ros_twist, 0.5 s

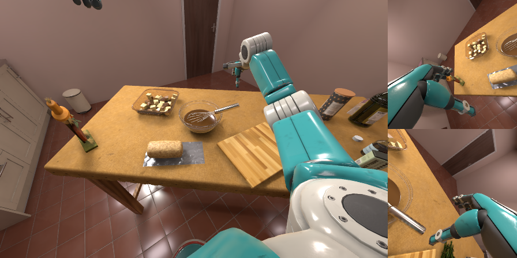R 427 -437 263, 9 -13 -99, 84 -53 15, 63, tips 10 -8 81, 14 69 82, 3 70 83, -8 70 80, -19 69 68. L 344 -55 485, 0 0 -100, -100 0 0, 63, tips 10 8 81, 14 -69 82, 3 -70 83, -8 -70 80, -19 -69 68. Camera 92 -45 486, 60 -36 -71, -52 -86 0

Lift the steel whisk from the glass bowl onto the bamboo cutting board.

right_twist: {linear: {x: 0.013, y: 0.014, z: -0.015}, angular: {x: -0.01, y: 0.05, z: -0.03}}
right_gripper: {position: 0.063}
right_thumb: {thumb_x: 0.000, thumb_y: 0.000, thumb_z: 0.000}
right_index: {index_x: 0.000, index_y: 0.000, index_z: 0.000}
right_middle: {middle_x: 0.000, middle_y: 0.000, middle_z: 0.000}
right_ring: {ring_x: 0.000, ring_y: 0.000, ring_z: 0.000}
right_little: {little_x: 0.000, little_y: 0.000, little_z: 0.000}
left_twist: {linear: {x: -0.001, y: -0.001, z: 0.000}, angular: {x: 0.00, y: 0.00, z: 0.00}}
left_gripper: {position: 0.063}
left_thumb: {thumb_x: 0.000, thumb_y: 0.000, thumb_z: 0.000}
left_index: {index_x: 0.000, index_y: 0.000, index_z: 0.000}
left_middle: {middle_x: 0.000, middle_y: 0.000, middle_z: 0.000}
left_ring: {ring_x: 0.000, ring_y: 0.000, ring_z: 0.000}
left_little: {little_x: 0.000, little_y: 0.000, little_z: 0.000}
